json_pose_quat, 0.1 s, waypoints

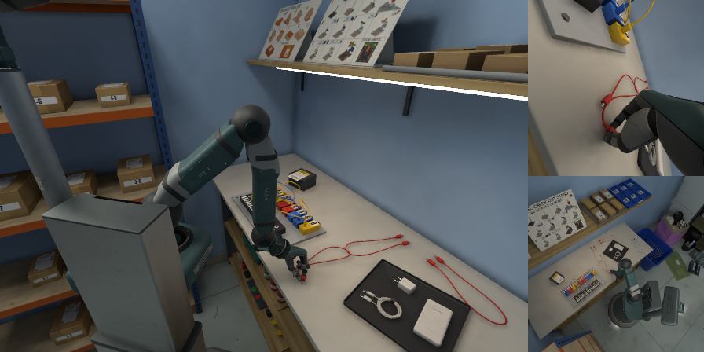R 230 -374 15, -25 -32 -91, 81 -58 -2, 1, tips 16 36 124, 16 59 125, 7 45 63. Base. Camera -438 -438 742, 86 25 -45, 26 -96 -3
{"arm": {"position": [0.230, -0.374, 0.015], "rotation": [0.088, 0.869, 0.449, -0.189], "gripper": 0.001, "thumb": [0.016, 0.036, 0.124], "index": [0.016, 0.059, 0.125], "middle": [0.007, 0.045, 0.063]}, "base": [0.000, 0.000, 0.000]}

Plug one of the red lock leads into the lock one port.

{"arm": {"position": [0.230, -0.372, 0.015], "rotation": [0.135, 0.825, 0.495, -0.238], "gripper": 0.000, "thumb": [0.016, 0.050, 0.119], "index": [0.019, 0.043, 0.120]}, "base": [0.001, 0.000, 0.000]}
